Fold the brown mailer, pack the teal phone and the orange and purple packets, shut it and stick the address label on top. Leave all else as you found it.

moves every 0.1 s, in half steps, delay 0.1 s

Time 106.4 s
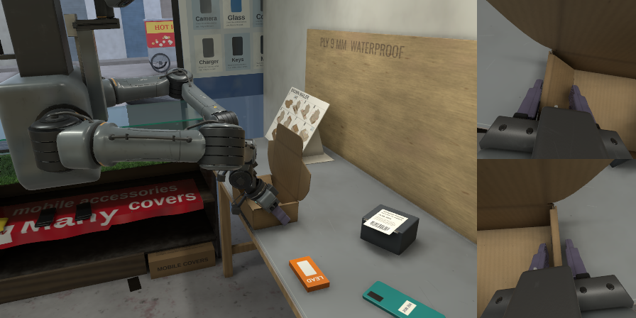C522 R529654505560579509536484408032e487563432 L513649556552581525530510405049e440558596

L501514514513502494460e503522495
L498510507504500499490e501510502
L496510511503498500490
L494512512504498502490
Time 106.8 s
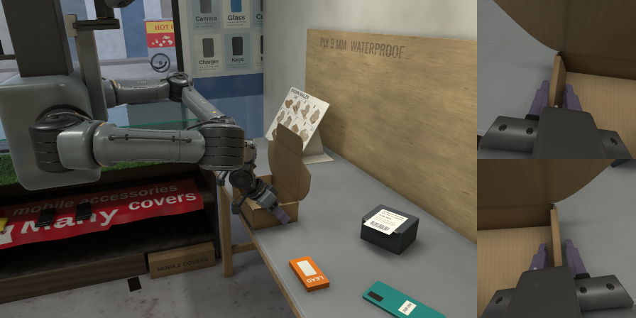C522 R529654505560579510536484408032e487563432 L513650560557577530530515406024e440562596

R502528499 L495514507505498503491
L495514507508498504491
L497502505506498501473
hold
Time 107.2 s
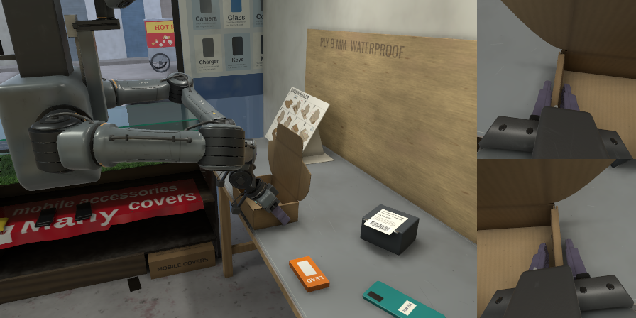C522 R529654505560579509536483408032e487564432 L513651561556576531529516406019e439563596

hold
L495510507
L495516507
L495520507
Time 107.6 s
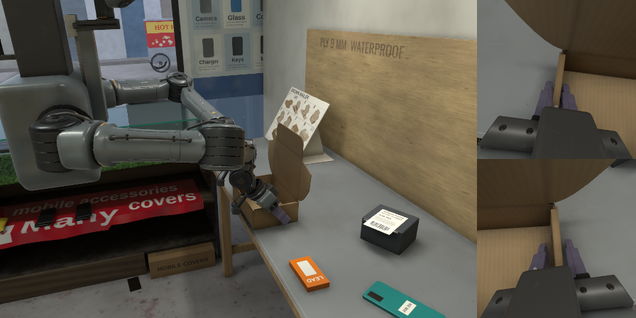C522 R529654505560579509536484408032e487564432 L513651561557577529529514405016e438562598

L495524507
L495530507
hold
hold
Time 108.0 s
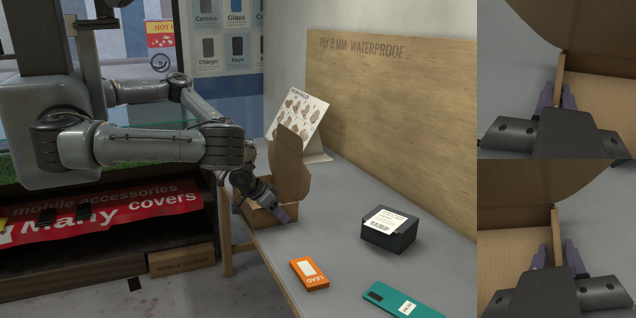C522 R529654505560579509536484408032e487563432 L513651561558577528529513405017e438563598

hold
hold
hold
L494532505509496505508
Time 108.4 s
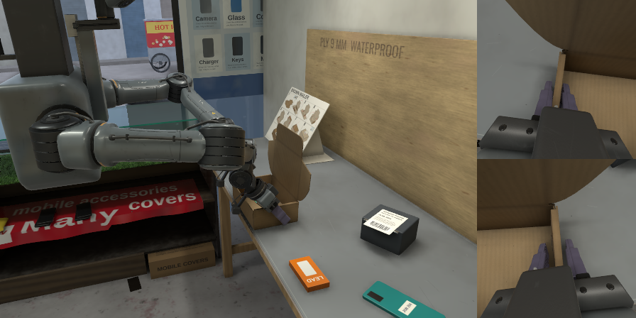C522 R529654505560579509536484408032e487564432 L513651561558577528529513405017e438563598

L494534505e512526483
L494534505e509532483
L494534505e509532483
L495530504508498501508
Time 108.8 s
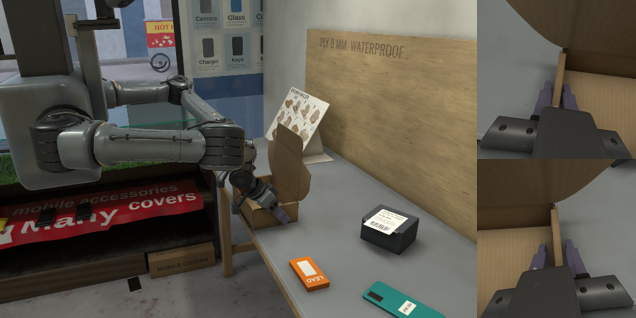C522 R529654505560579509536484408032e487564432 L513652561556577529529514405019e438565598

L495530504
hold
L495530504
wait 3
L495530504504498499513
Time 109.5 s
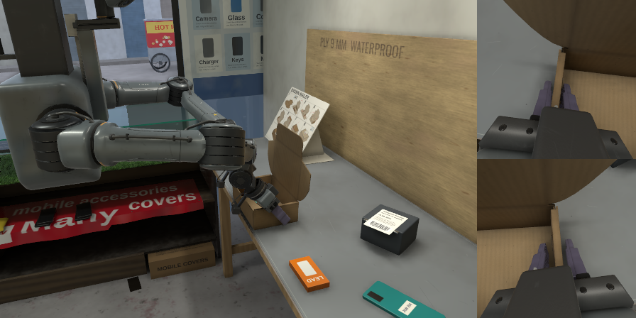C522 R529654505560579509536484408032e487563432 L513653561556578530529516405019e438566598

hold
hold
hold
hold
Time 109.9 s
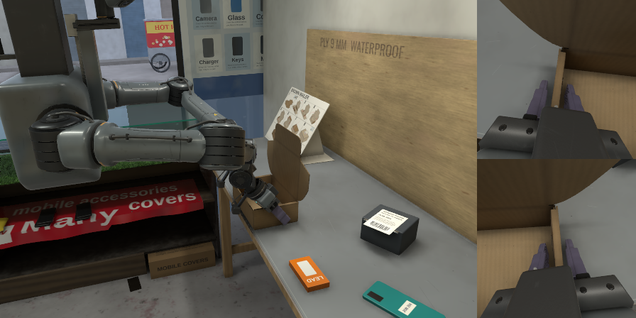C522 R529654505560579509536484408032e487563432 L512653561555578530528516406032e438567598

hold
hold
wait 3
R500510497501500492520 L497508502505498493520
R500486497 L497484502
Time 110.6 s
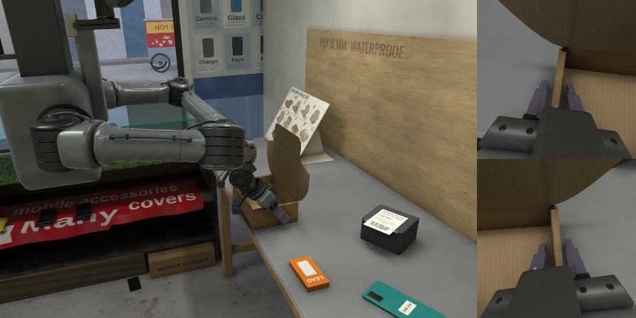C522 R529654505560579509536483408032e487563432 L512653561554579530528517406032e438567597

R502442499e502468493 L498440501502498493500
R502404499501498494500e499444486 L500402503502502496500
R504400489494482502500e496436462 L496400514502518509500
R499422473484464512500 L483424524503538520500
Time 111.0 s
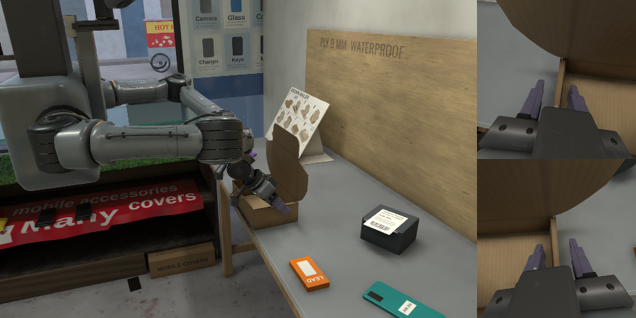C522 R529642505562578510536483408051e487557430 L511641561555577531529518406051e438561599

R493460459476446524500 L469462532506558533500
R492492451471432531500 L466492537506572543500e449474555
R495504445466426532500 L465504540506578546500e457478542
R497506444466424532500 L467504542505578545500e473480524
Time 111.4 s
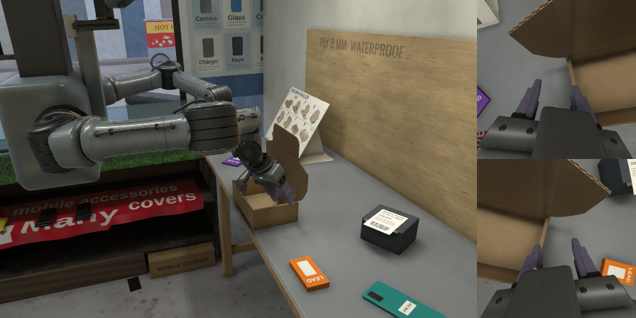C522 R528632497544589516571478433052e484547416 L506631568545588514484524404052e428552611

R497508438468424533500 L466508547506578543500e491478505
R501508428469426532500 L468508556507580541500e503464490
R510508410473432527500 L470510575507584538500e508462484
R521510394478440520540 L472508594508584532540e509474485
